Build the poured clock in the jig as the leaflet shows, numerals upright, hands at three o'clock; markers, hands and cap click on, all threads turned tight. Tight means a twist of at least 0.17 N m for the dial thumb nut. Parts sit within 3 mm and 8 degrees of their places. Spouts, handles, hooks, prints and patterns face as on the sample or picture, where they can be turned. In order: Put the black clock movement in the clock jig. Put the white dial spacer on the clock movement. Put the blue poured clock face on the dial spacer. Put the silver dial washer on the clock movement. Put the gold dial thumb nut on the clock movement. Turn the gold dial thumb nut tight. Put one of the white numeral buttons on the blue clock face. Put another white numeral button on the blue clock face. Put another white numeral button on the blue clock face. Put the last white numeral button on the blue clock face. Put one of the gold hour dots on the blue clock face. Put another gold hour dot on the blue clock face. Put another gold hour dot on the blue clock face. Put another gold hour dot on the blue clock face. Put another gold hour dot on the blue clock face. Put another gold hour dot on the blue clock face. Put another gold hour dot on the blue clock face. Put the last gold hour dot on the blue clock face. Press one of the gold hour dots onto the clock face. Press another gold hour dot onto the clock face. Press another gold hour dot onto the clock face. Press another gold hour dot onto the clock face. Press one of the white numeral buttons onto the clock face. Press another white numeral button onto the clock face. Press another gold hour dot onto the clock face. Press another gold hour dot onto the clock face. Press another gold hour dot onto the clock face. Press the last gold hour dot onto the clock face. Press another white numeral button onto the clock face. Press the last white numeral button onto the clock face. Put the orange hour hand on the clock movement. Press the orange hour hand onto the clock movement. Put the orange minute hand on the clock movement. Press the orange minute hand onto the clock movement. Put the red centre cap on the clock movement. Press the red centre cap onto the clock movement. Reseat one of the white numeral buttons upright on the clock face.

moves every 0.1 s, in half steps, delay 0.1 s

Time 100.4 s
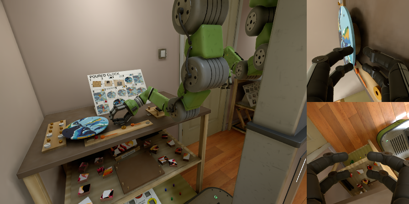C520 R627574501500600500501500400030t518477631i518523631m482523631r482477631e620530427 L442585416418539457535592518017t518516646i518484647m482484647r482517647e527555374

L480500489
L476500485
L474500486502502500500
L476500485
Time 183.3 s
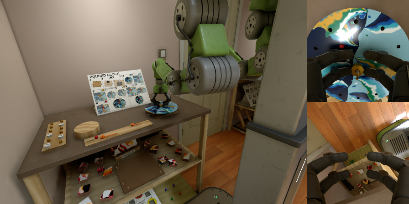C520 R627574501500600500501500400030t518477631i518523631m482523631r482477631e620530427 L509585461500600507600501494015t518516631i518485630m482482632r482518632e528531382

L515500490500610500500
L514500488500610500500m500506497
L510500484500610500500r500494498
L508500483500610500500m500507496r500494497
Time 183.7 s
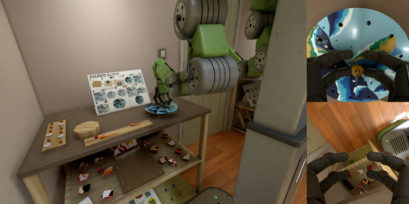C520 R627574501500600500501500400030t518477631i518523631m482523631r482477631e620530427 L512585459505600504555501417015t518516631i518485630m482482632r482518632e528534382

L503500481500610500500
L501500482500610500500m500508496r500493497
L497500482500610500500
L493500483498610500500r500493497
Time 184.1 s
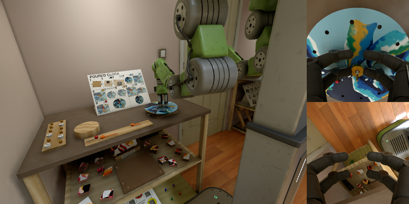C520 R627574501500600500501500400030t518477631i518523631m482523631r482477631e620530427 L513585456507600500486501401015t518516631i518485630m482482631r482517631e528536382

L491500483498610500500m500509496
L488500486500610500500
L486500490500610500500r500492496
L485500492500610500500m500509496e498504502
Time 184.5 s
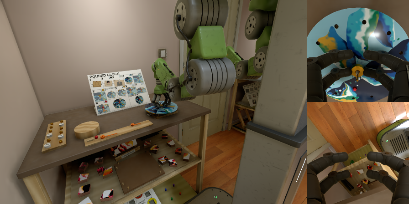C520 R627574501500600500501500400030t518477631i518523631m482523631r482477631e620530427 L510586452503600494412500452015t518516631i518485630m482482631r482517631e528538383

L485500494500610500500m500510496e500498502
L484498498500610502500r500491496e500502502
L484498502500610502500
L487498506500612500500
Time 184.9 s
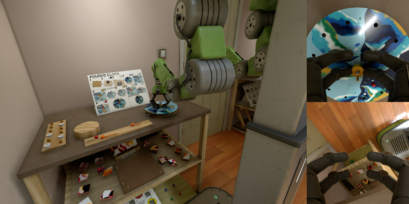C520 R627574501500600500501500400030t518477631i518523631m482523631r482477631e620530427 L507586452498600494405500532015t518516631i518485630m482483631r482518631e527539383

L487500508500612500500m500510495r500490495e499516504
L489500510500610500500m500510495
L494500511500610500500m500511495
L496498513500602502500r500489495
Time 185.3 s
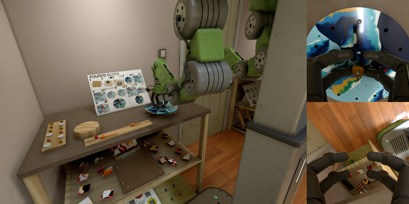C520 R627574501500600500501500400030t518477631i518523631m482523631r482477631e620530427 L504586454494600497460500592015t518516631i518485630m482483631r482518631e527543384

L500498510502588502500
L501498508502570500500
L501500506500550500500r500488495
L500500502500532500500t500506499i500493500m500505495r500495495
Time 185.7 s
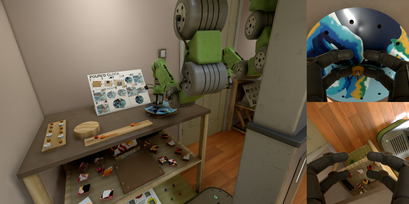C520 R627574501500600500501500400030t518477631i518523631m482523631r482477631e620530427 L504586457493600501519500598015t518516631i518485630m482483631r482518631e527547385

Lt500507500i500492501m500502496r500497496
Li500493500m500501496r500498496
Lm500500497r500499497
Lm500500498
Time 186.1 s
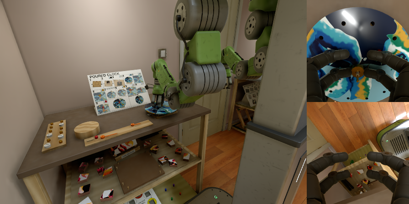C520 R627574502500600500501500400030t518477631i518523631m482523631r482477631e620530427 L504586458493600502529500596029t518522631i518478631m482482629r482519629e527548386

Lm500499499r500500499
Lm500498501r500501500
Lm500497502r500502501
L499498496500492500500m500496503r500502501
L499498494500478500500r500503502
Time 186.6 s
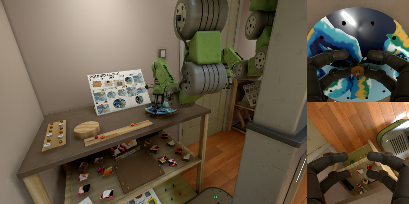C520 R627574501500600500501500400030t518477631i518523631m482523631r482477631e620530427 L504586458493600502529500596030t518523631i518477630m482480628r482519628e527548386

L499500492500460500500r500503502
L500500490500442500500
L502500486500424500500
L504498483500408500500
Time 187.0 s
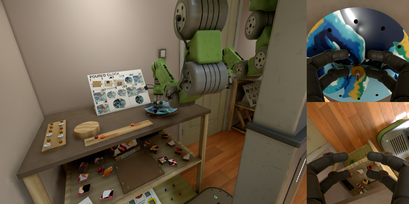C520 R627574501500600500501500400030t518477631i518523631m482523631r482477631e620530427 L504586456493600500500500600030t518523631i518477630m482477630r482522630e527546385

L506498483500396500500
L508500485500392500500e501480494
L510500486500392500500e501484496
L513498490500394500500
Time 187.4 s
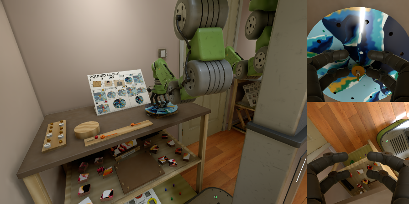C520 R627574501500600500501500400030t518477631i518523631m482523631r482477631e620530427 L505586453495600495432500574030t518523631i518477630m482477630r482523630e527541384

L515500492500394500500
L517500493500392500500
L516498498502392500500
L514498502502392500500
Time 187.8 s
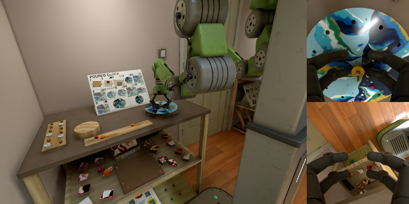C520 R627574502500600500501500400030t518477631i518523631m482523631r482477631e620529427 L508586452500600493400500502030t518523631i518477630m482477630r482523630e528536382

L515500504500392498500
L513498506500394498500
L510498511500394500500e500496500
L508498513500392500500e500506502
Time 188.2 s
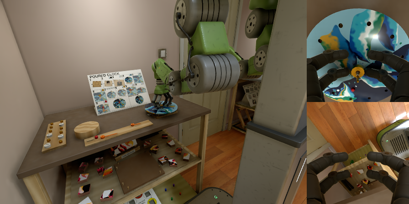C520 R627574501500600500501500400030t518477631i518523631m482523631r482477631e620529427 L512586453505600495429500429030t518523631i518477630m482477630r482523630e528531382

L506500513500392500500e500506502
L502498514502392500500
L500498514502392500500
L496498513500394500500
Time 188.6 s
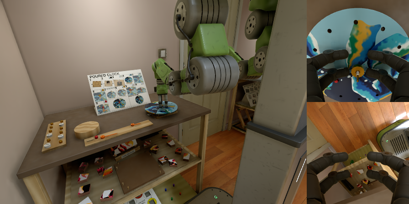C520 R627574501500600500501500400030t518477631i518523631m482523631r482477631e620530427 L513586457507600500503500400030t518523631i518477630m482477630r482523630e528532382

L492500511500394500500
L489500510502392500500
L489498508502392500500
L487498506500394500500
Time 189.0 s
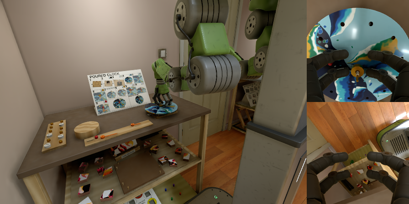C520 R627574501500600500501500400030t518477631i518523631m482523631r482477631e620530427 L511586460505600505574500433030t518523631i518477630m482477630r482523630e528528382

L484498502500394500500
L484498498502392500500
L485500496502400500500
L487500496500416500500
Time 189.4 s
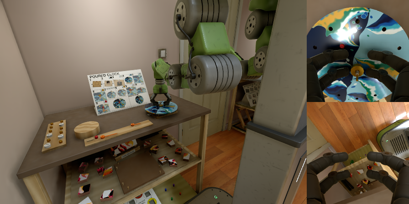C520 R627574501500600500501500400030t518477631i518523631m482523631r482477631e620530427 L508586461500600507600500508030t518523631i518477630m482477630r482523630e528526382

L489498496500434500500
L493498495500450500500
L497500494500470500500
L499498496500488502500
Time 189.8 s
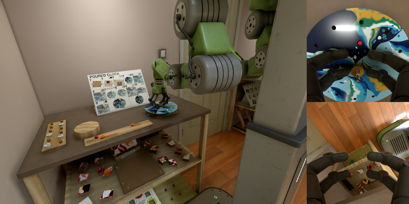C520 R627574501500600500501500400030t518477631i518523631m482523631r482477631e620530427 L506586460496600506582500557030t518523631i518477630m482477630r482523630e528526382

hold
L500500498500500500500
L500500498
Lt500494500i500505500m500505500r500496500
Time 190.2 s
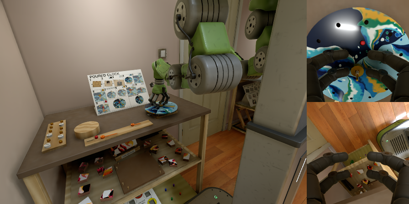C520 R627574501500600500501500400030t518477631i518523631m482523631r482477631e620530427 L506586460495600506579500561030t518523631i518477630m482477630r482523630e528526382

hold
Lr500496500
Lt500497500i500505500m500505500r500496500
Li500505500m500499500r500496500
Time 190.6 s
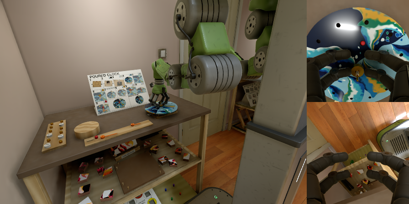C520 R627574501500600500501500400030t518477631i518523631m482523631r482477631e620530427 L505586460496600506579500561021t518518631i518481630m482481630r482519630e528526382

Lt500498500m500499500r500498500
Lt500501499i500502499m500504499r500497499
Lt500494496i500511494m500515493r500488494
Lt500488491i500519486m500524485r500478486
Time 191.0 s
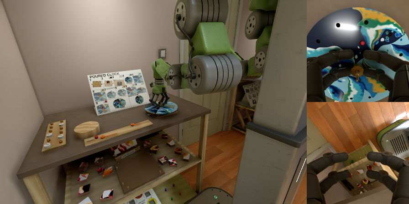C520 R627574501500600500501500400030t518477631i518523631m482523631r482477631e620530427 L506586460496600506579500561014t518516631i518485630m482481631r482518631e528526382

Lt500485490i500522484m500527481r500475482
Lt500492495i500512492m500524484r500477485
Lt500497499i500505498m500520488r500481489
Re500498500 L502498498500508500500t500502502i500500501m500515492r500486493e500510502
